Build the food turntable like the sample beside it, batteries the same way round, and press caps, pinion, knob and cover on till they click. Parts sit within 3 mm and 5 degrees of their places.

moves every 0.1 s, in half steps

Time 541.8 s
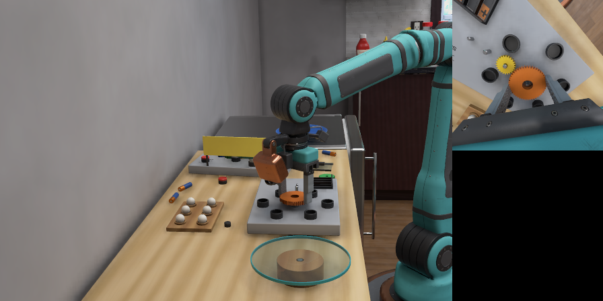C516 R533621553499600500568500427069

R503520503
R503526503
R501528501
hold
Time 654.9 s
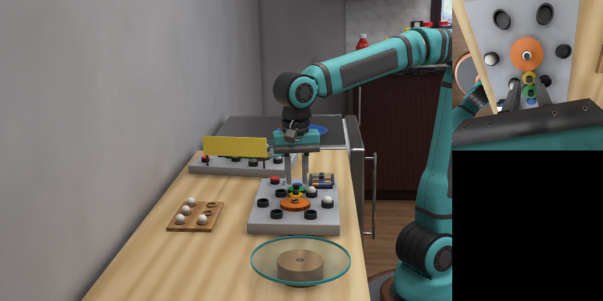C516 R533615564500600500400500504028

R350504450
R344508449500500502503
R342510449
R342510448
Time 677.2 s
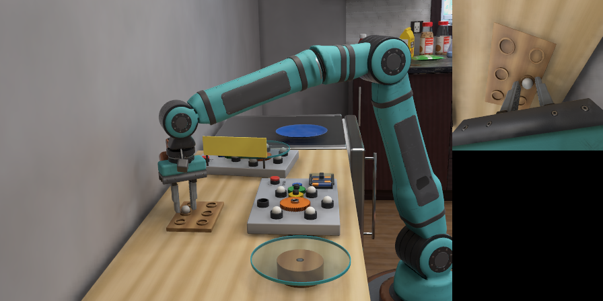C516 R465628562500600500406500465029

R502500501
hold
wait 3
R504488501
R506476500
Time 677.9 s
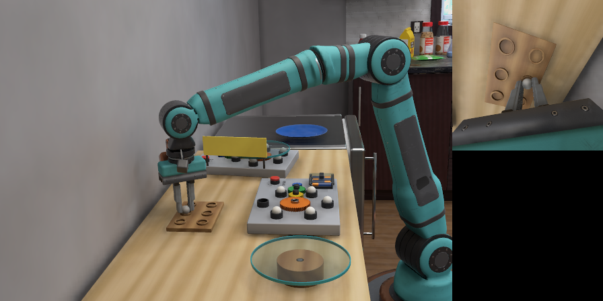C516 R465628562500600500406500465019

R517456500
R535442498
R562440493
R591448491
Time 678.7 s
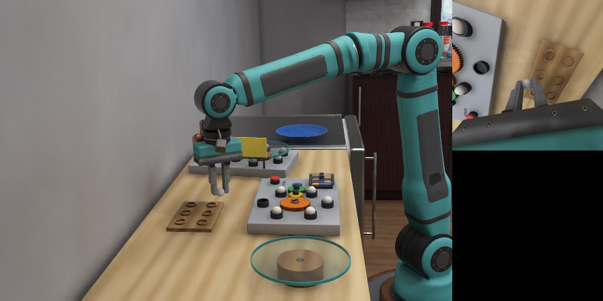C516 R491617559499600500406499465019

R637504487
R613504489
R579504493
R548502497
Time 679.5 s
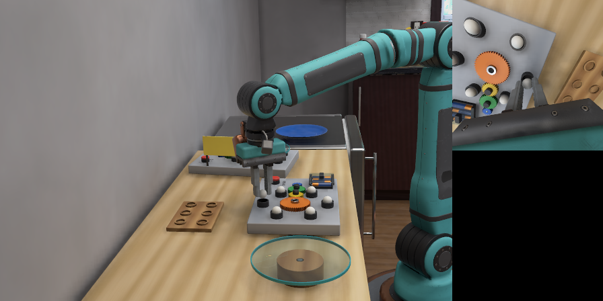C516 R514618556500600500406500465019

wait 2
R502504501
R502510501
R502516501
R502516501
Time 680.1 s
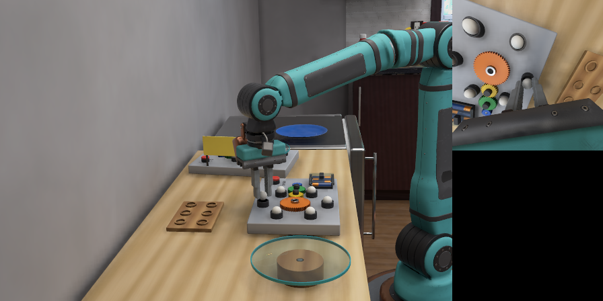C516 R514620556500600500406500465019

R501512503
R501508503
hold
R504500501500500500510
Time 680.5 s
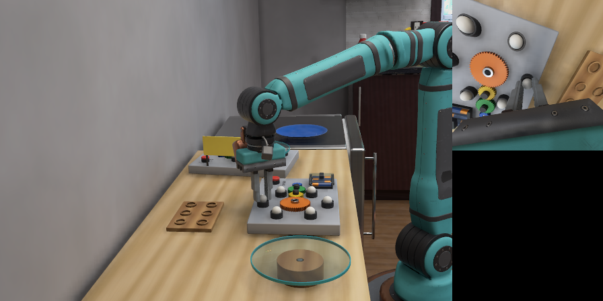C516 R514622556500600500406500465019

R504498501500500500509
hold
hold
R502494501
R505480498502498501500
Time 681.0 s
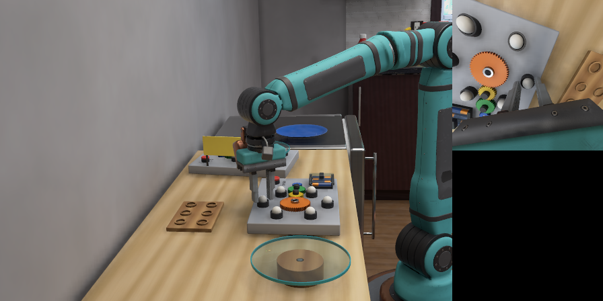C516 R514622556500600500406500465029

R510464491506492500500
R518454481515480501500
R526456467523466502500
R535470452533450503500
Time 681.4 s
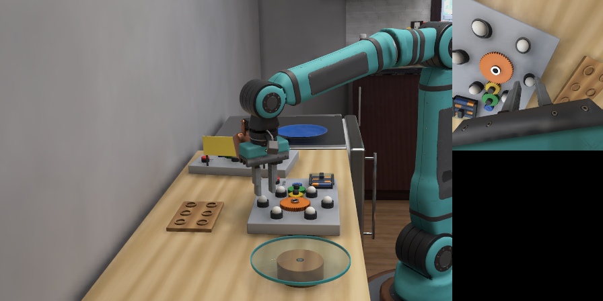C516 R515617555500600504409501460028

R543482438542438505500
R547490428548428504500
R552492421551424503503
R553492419554422504500
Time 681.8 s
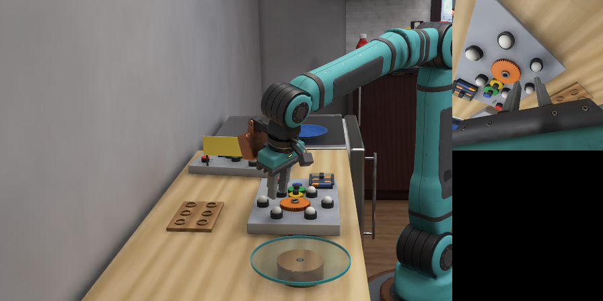C516 R522614544492596527428513432028

R551492418555422505504
R550492415555422505500
R550492414555422505505
R548490413556422505500
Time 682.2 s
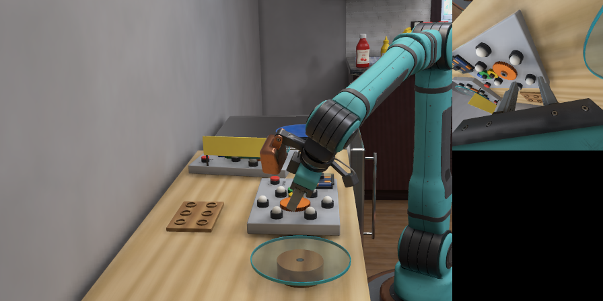C516 R530613530472583548462536415040

R547490411559424507504
R547490408558424509500
R548488406559426512504
R548488405559428513500
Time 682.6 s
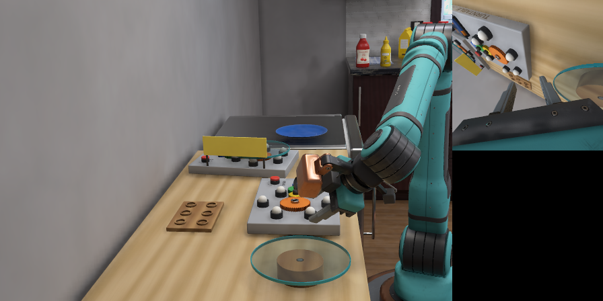C516 R538611513443561554501567425048

R549488404560428516500
R549488402561430518500
R551486402559430519500
R549486402558434523500
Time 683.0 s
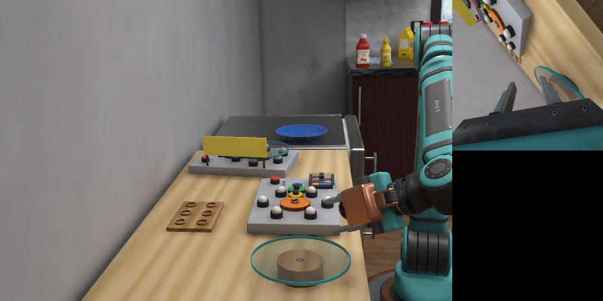C516 R546609497418537543518589457048

R547490405555438524500
R541506416548446524500
R535526429539456521500
R526550453527470515500
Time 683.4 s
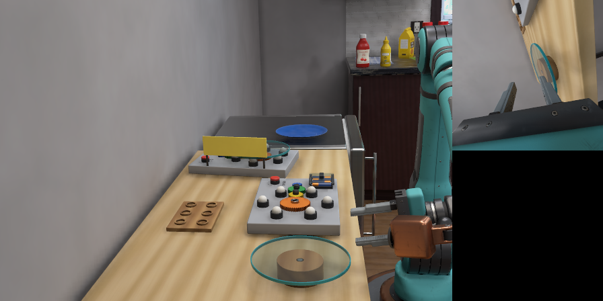C516 R553610482404516521514599490048

R516562471516480508500
R508550488
R503528497502496501500
hold
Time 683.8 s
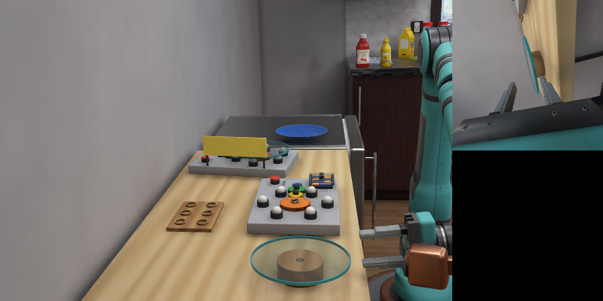C516 R555618479402511514511599499048

hold
hold
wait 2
R494498501
R486498502
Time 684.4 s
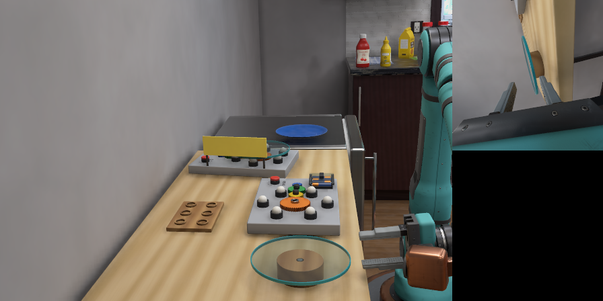C516 R555619479402511514511599499048

R472500504
R465500507
R461502507
R463502507
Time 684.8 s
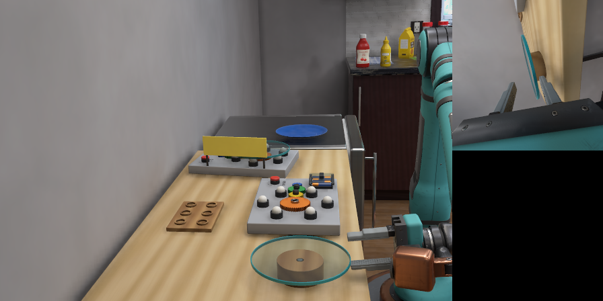C516 R549619479402511514511599499048

R471500506
R478500505500500500492
R490498503
hold
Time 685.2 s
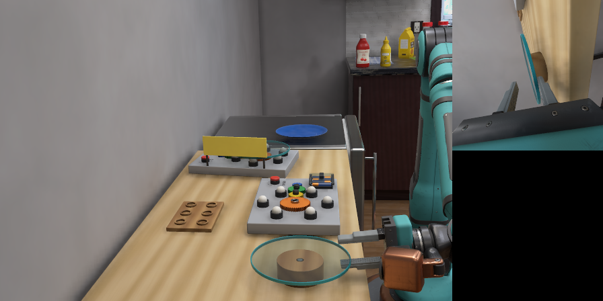C516 R545620480402511514511599499040

hold
R502498502500500502460
hold
hold
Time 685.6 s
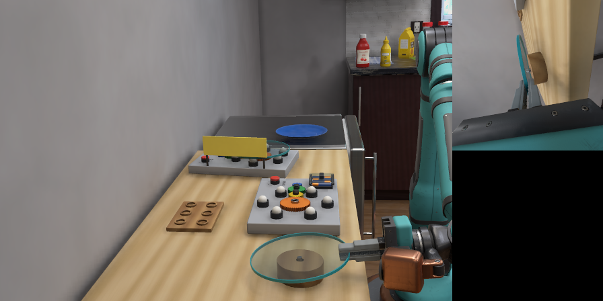C516 R545620480402510514510599499005

hold
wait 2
R502490500
R502482500
R502472502
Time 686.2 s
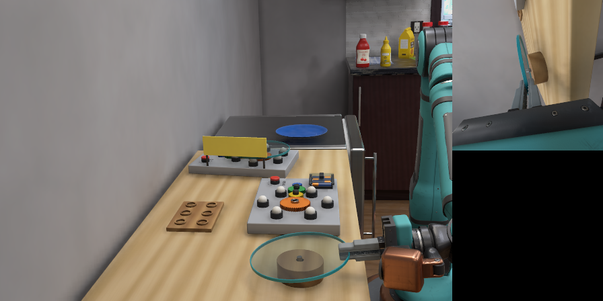C516 R545619480402511514511599499005

R502464502
R503462506
R502464514500502502500
R502472532500508504500
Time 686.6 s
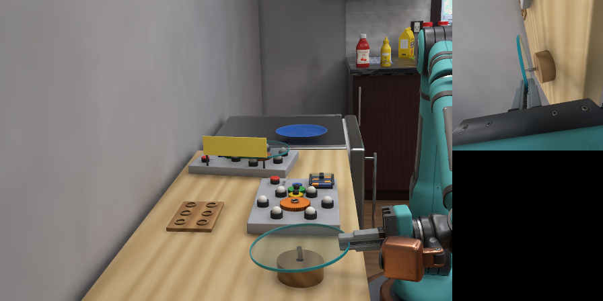C516 R545614480402511514511599499005

R504482554500514504500
R505490582501522506500
R506494604501526506500
R507494625501532506500
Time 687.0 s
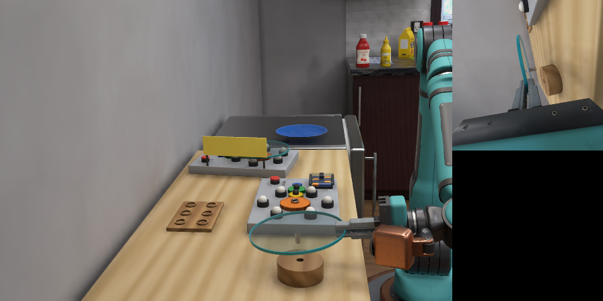C516 R545612491403509524509600498005

R509496637501536506500
R509496643502538508500
R510498645503538508500
R510496641503536507500
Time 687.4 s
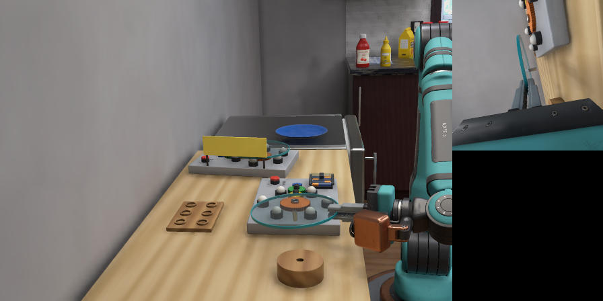C516 R546612514410506543505600498005

R511498637503536505500
R510496622503532505500
R509496602503528505500
R507496574502520503500
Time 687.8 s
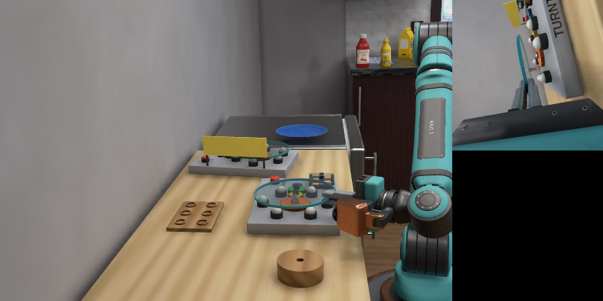C516 R547612535419503559502600498005

R507498548502514503500
R505498526
R504498512
hold
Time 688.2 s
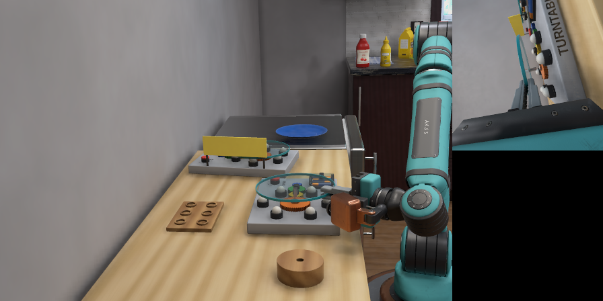C516 R548612540423502564502600499005

hold
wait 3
R501500502
R500502503
R500508503
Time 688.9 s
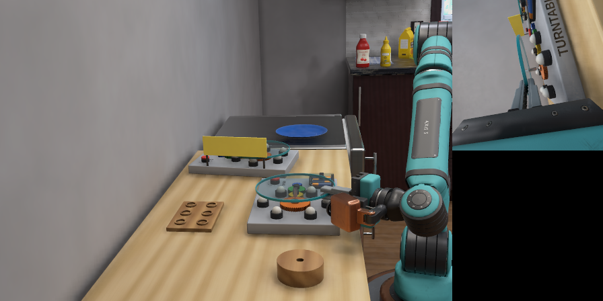C516 R548613541423502564502600499005

R501510502
R501512502
R503514500
R503514501
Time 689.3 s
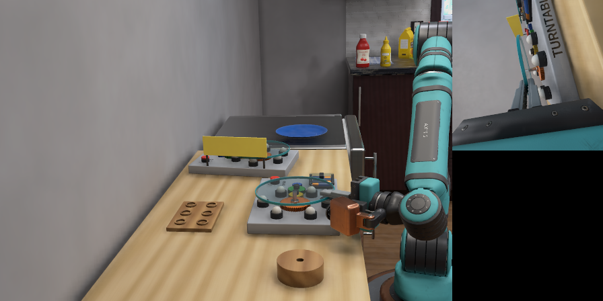C516 R547615541423502564502600499005

R503514501
hold
hold
hold
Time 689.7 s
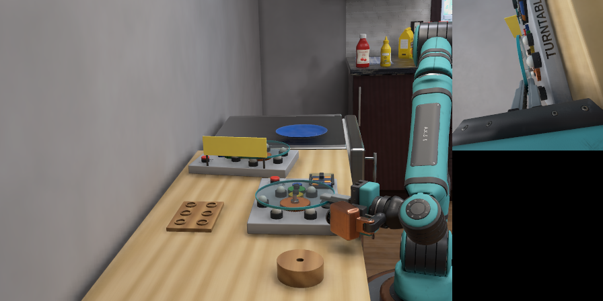C516 R547617541423502564502600499005

hold
R501498502500500500510
R501498502500500500505
hold
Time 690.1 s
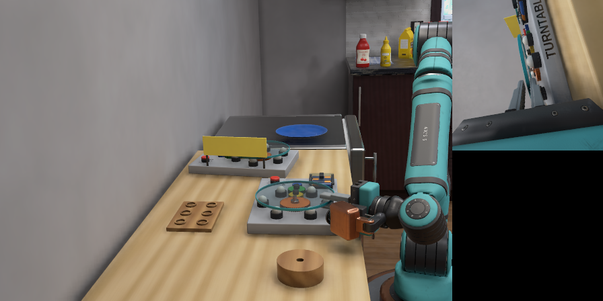C516 R547617541423502564502600499012

hold
R503498500500500500505
R504498499
R509498496
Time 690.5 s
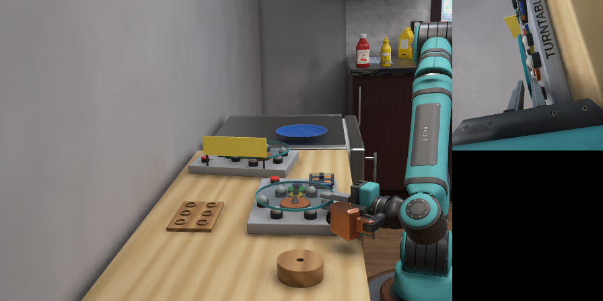C516 R547617541423502564502600499015

R517498489
R525496483
R532496476
R529490479497500499500
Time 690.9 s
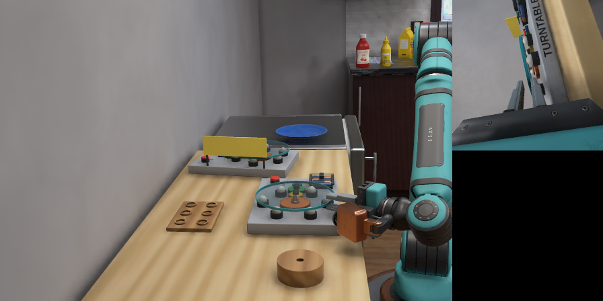C516 R551617538423502564502600499015

R523478487496500497500
R515458498489500490500
R511436506484500482500
R513416509475500471500
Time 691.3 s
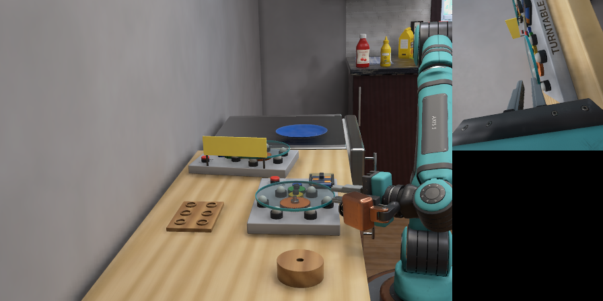C516 R553610537423511563508599493015

R518400511469500461500
R520398512461500454518
R523404512459500451500
R523424509459500453540
